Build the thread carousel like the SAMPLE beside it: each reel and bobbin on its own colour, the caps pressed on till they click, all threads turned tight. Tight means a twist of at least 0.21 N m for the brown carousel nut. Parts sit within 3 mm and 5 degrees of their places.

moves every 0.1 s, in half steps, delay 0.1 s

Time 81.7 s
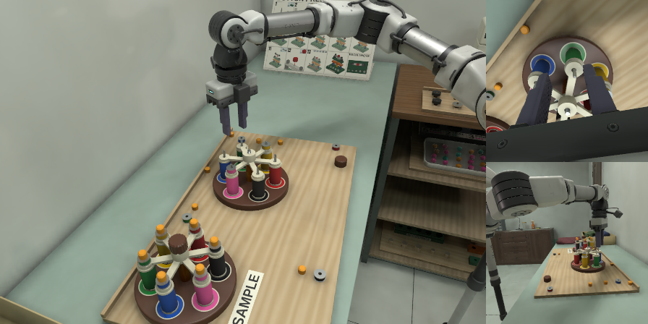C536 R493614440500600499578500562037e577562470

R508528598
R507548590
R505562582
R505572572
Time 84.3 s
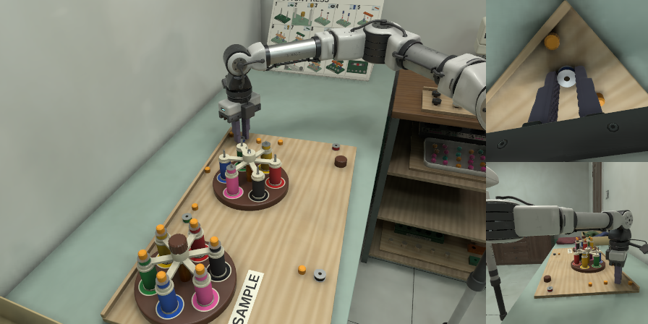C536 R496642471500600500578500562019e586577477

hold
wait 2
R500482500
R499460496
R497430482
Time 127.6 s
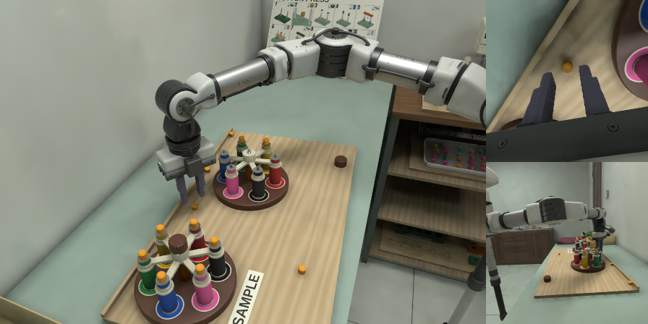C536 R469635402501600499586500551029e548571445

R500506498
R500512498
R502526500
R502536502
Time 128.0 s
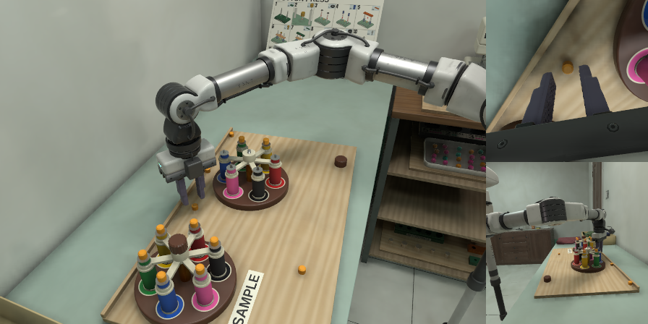C536 R469637401500600499586500551029e548572445

R500534500
R500520500
R500508500
hold
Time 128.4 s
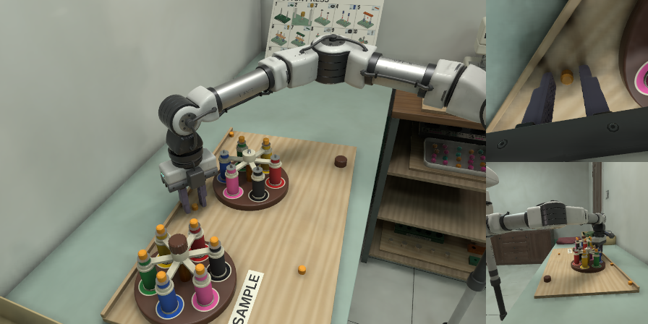C536 R469643402501600499586500551029e548575445

hold
R500500500500500500471
hold
hold
hold
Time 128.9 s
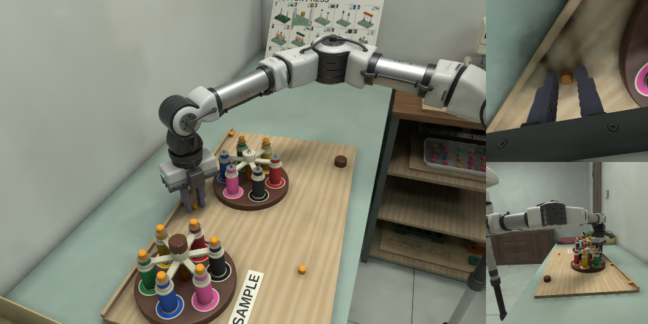C536 R469643402500600499586500551015e548575445

hold
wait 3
R500482500
R504460499
R517430505
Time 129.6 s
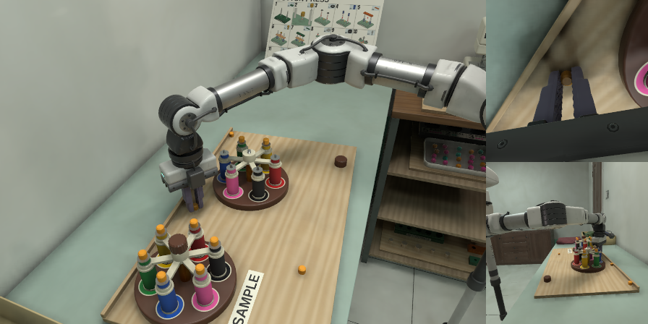C536 R469642402500600499586500551012e548574445

R533410512
R555404522
R570416525
R577440530
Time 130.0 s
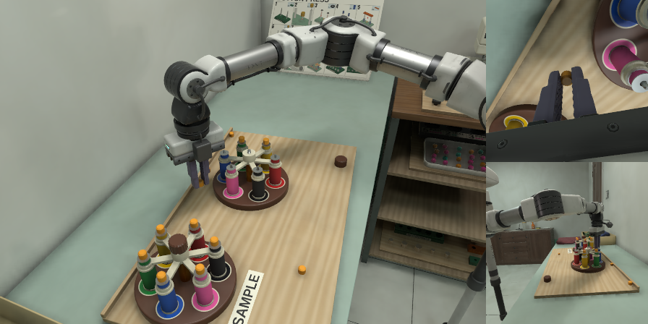C536 R475624404500600499586501551012e554565451

R575462529502500498500
R553486521
R526502509
R509508502
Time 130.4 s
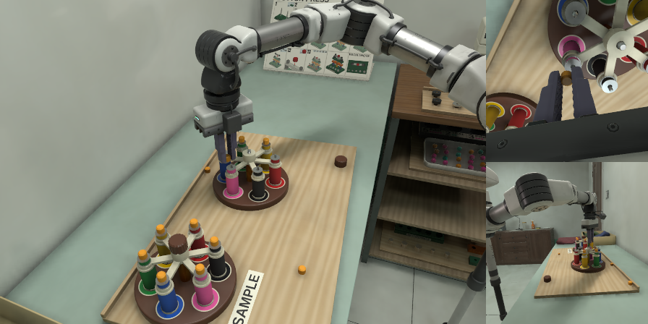C536 R489615410500600500586500551012e565559460

hold
hold
hold
R498506502
R498510502
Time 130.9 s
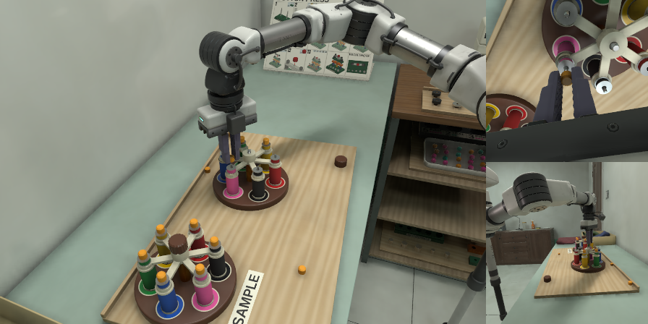C536 R491616410500600500586500551012e565559461

R498514500
R498516500
R500516500
R500510500500500500513
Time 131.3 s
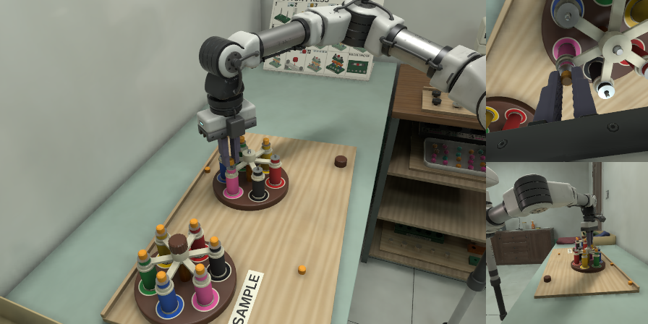C536 R490618410500600499586500551012e565560461

R500504500
hold
hold
hold
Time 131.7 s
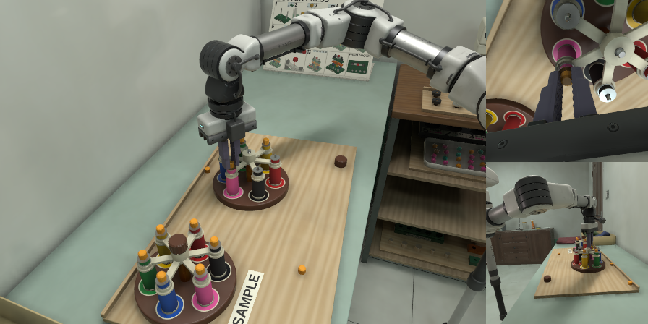C536 R490620410500600499586500551018e565561461

hold
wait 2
R500492500
R500482498500500500503
R506482489
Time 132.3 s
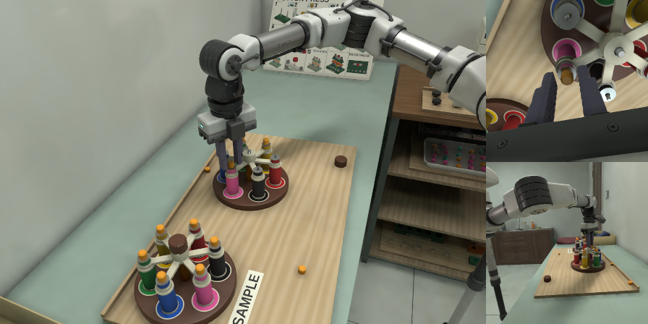C536 R490619410501600499586500551025e565561461

R516488475
R531494449
R544498429
R551502415
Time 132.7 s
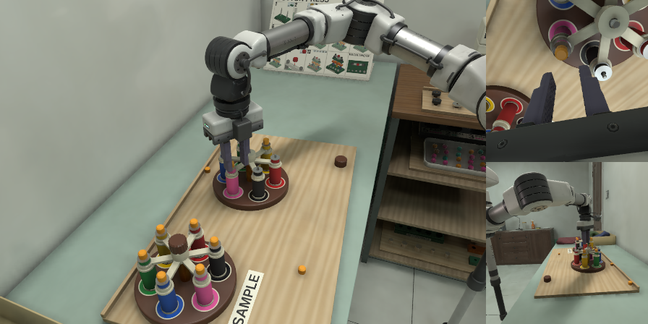C536 R495616403500600499586500551028e565559460

R552502411
R552500409
R554500408
R554506410
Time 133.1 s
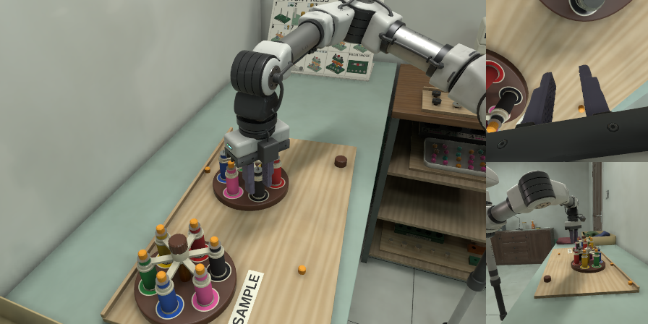C536 R506616384500600500586500551028e562556457

R552514411
R549534415
R545554424
R539568436
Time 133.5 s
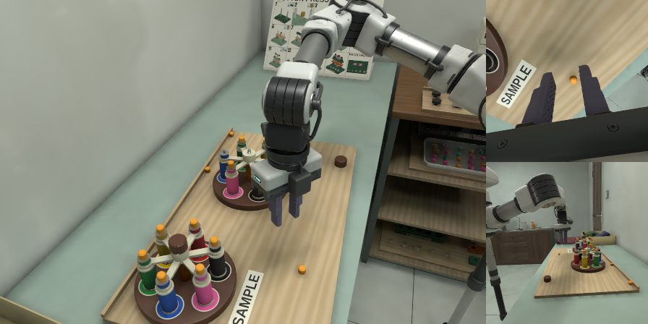C536 R517621366500600500586500551028e555555449

R531570447
R520554466
R509532484
R503514495
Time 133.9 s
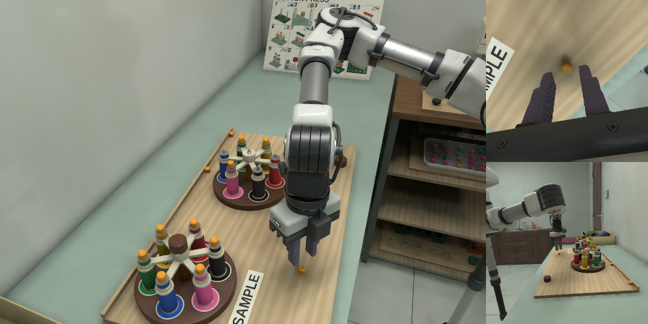C536 R523634356500600500586500551028e549560442

R502506498
hold
hold
hold
R498506500
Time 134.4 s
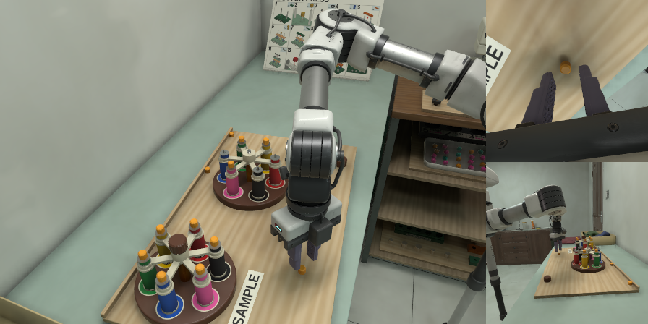C536 R523635356500600499586500551028e548561442

R498512500
R498524500
R498534500
R500530502
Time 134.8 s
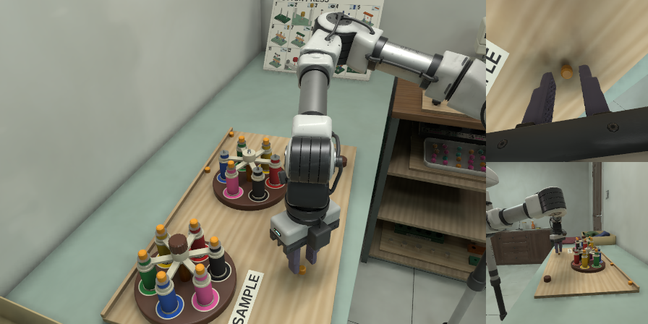C536 R523639356500600499586500551028e548562442

R500518500
hold
R500502500
R500500502500500500471
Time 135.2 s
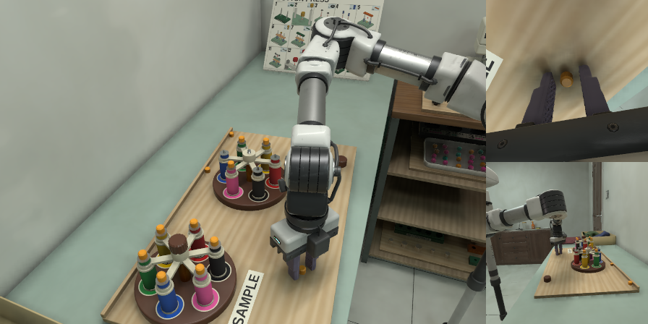C536 R523642356500600499586500551028e547565441

hold
R500500500
hold
hold
